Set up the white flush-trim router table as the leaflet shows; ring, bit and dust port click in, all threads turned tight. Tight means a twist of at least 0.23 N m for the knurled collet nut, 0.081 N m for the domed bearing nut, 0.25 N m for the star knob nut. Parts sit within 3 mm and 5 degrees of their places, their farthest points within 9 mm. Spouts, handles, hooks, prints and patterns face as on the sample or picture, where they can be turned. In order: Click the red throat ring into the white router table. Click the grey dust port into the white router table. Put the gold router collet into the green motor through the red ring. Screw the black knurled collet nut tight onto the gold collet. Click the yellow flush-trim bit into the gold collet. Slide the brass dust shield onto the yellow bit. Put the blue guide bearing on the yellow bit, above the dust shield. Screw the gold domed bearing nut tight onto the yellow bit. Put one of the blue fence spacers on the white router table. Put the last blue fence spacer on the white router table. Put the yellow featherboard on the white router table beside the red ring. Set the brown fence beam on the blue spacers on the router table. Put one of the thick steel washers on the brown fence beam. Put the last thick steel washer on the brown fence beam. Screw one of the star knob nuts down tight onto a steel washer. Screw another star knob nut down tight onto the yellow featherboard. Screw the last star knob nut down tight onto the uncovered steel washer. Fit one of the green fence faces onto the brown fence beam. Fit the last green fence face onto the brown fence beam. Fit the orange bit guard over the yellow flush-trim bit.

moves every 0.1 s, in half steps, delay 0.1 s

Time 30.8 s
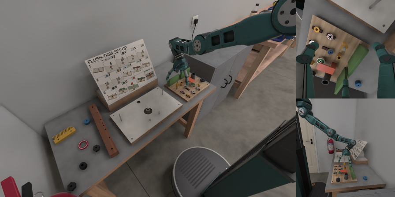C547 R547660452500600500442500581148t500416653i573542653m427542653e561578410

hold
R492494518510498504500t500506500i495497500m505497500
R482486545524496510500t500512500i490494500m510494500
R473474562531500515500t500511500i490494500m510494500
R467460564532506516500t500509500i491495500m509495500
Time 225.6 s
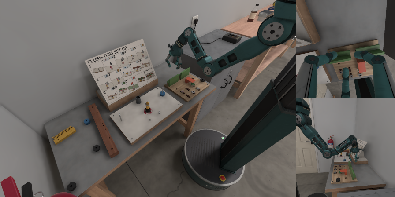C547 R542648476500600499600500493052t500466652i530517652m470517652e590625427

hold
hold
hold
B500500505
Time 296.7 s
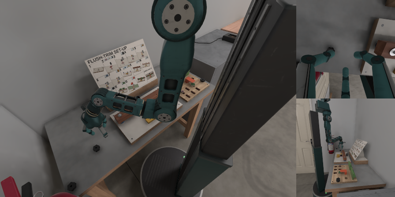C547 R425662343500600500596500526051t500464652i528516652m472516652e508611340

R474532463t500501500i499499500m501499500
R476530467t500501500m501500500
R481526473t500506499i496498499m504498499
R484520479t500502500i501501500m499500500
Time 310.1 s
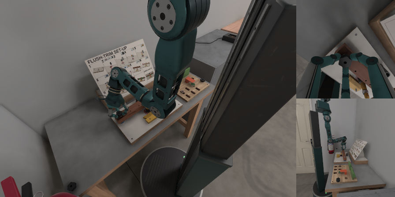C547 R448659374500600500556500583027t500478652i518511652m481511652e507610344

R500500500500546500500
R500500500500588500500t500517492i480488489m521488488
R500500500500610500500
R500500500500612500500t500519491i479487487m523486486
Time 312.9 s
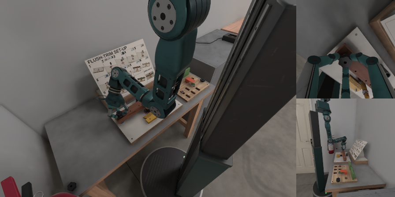C547 R448659374500600500556500583027t500477650i518510652m481511652e506610345

Rt500515493i474485483m528484482
Rt500511495i478488487m524486486
Rt500514494i475486484m527485483
Rt500516492i472484481m530483480
R498498499501520498500t500518491i471484480m531482478
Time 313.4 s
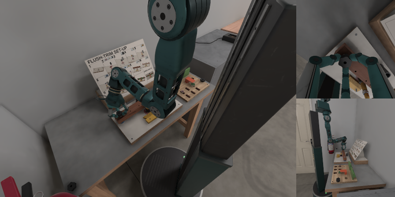C547 R448659374500600500556500583026t500478650i517510651m482511652e506610345

R500498500501564498500
R500498500500600500500t500516493i473485483m529484481
R500498500502612501500t500511495i478488487m524486485
R498498499502612501500t500514494i475487485m527485483
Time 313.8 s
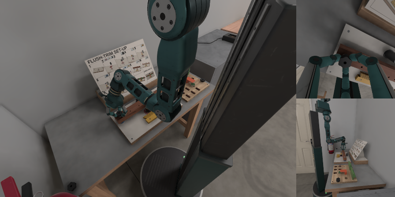C547 R448659374501600500596499527026t500477650i517510652m482511652e514611338

R498500499502610501500t500516492i473485481m530483480
R497498500502594501500t500517491i471484480m531483478
R497498500502552501500i471484480m531483478
Rt500516493i472485482m530484480
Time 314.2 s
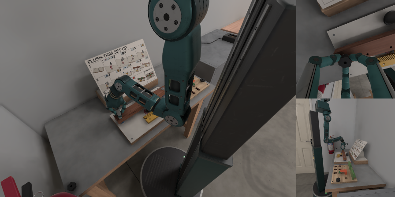C547 R448659374501600500597500474026t500478650i517510651m482511652e520610334

Ri472485482m530484480
Rt500517492i471485480m531483479
Rt500511496i481490490m520489489
R497498500500500500500t500502499i497498499m504498499
Rt500499500i501500500m499500500
Rt500499500i501501500
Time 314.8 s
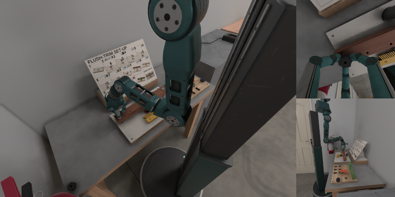C547 R448659374500600501597500474028t500477650i518511652m481511653e521610334

R499500502498484499500t500498499i501501499m499501499
R500502500498444499500t500497499i501501499m499501499
R500502500500408500500t500493501i507504500m493504500
R499500502499390502500t500492502i509505500m492505500
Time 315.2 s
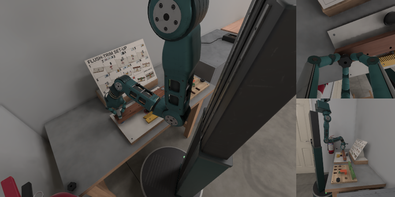C547 R448659374501600500600499500034t500474649i521512652m478512652e517610335

R499500502497386500500t500499503i502501501m503498501
R499500502500384500500t500501502i501501501m504498500
R500500500500400500500t500503501i501500500
R500498500498442499500t500505500m505497500
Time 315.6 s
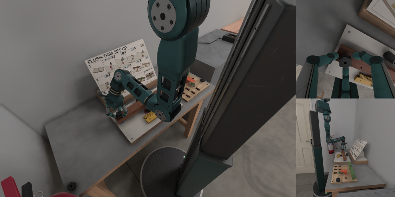C547 R448659374500600501563499578040t500471653i526515653m478513653e508610343

R500498500498480499500t500505500m505497500
Rt500505500m505497500
Rt500505500m500500499
Rt500502499i499499500m504498498
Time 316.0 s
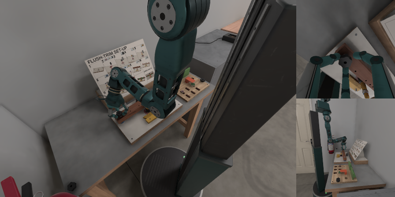C547 R448659374500600500556500583036t500476653i527516652m480512654e506610345

Rt500511495i486492495m516491492
Rt500516492i479488491m524486487
Rt500511495i487493494m518490491
R499500502500512500500t500514494i490494495m520489489
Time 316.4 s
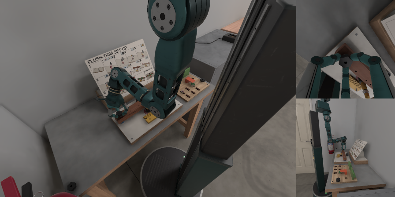C547 R448659374500600500556500583027t500478652i519511650m482511652e506610345

R499500502500554500500t500516493i487493494m523487487
R499500502502594501500t500518492i486492493m524486486
R499500502502612501500
R499498502502614501500t500518491i484491492m525485484
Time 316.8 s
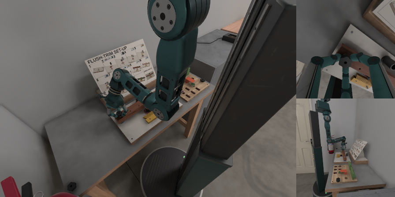C547 R448659374501600500587499550027t500478652i519511650m482511652e513611338

R499500502500612500500t500519490i483490491m526484483
R499498502502600501500t500516492i487492493m523486486
R499498502502560501500m523486486
R499498502502522501500m523486486
